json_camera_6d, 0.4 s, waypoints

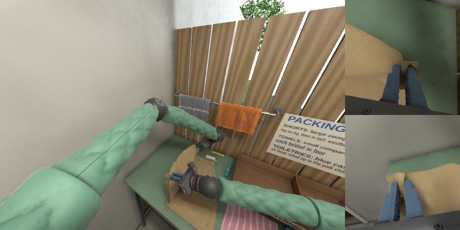R 5 333 627, -75 13 65, 57 -38 73, 10. L 207 250 941, -53 51 68, 56 -38 73, 10. Base. Camera 819, 0 -89 -46
{"right": {"position": [0.005, 0.333, 0.627], "rotation": [-0.338, -0.917, -0.212, 0.568, -0.378, 0.731], "gripper": 0.010}, "left": {"position": [0.207, 0.250, 0.941], "rotation": [-0.633, -0.770, 0.084, 0.563, -0.383, 0.733], "gripper": 0.010}, "base": [0.000, 0.000, 0.000]}

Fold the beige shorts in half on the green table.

{"right": {"position": [0.030, 0.359, 0.621], "rotation": [-0.345, -0.915, -0.208, 0.567, -0.380, 0.731], "gripper": 0.005}, "left": {"position": [0.221, 0.261, 0.936], "rotation": [-0.637, -0.765, 0.100, 0.569, -0.379, 0.730], "gripper": 0.006}, "base": [0.000, 0.000, 0.000]}
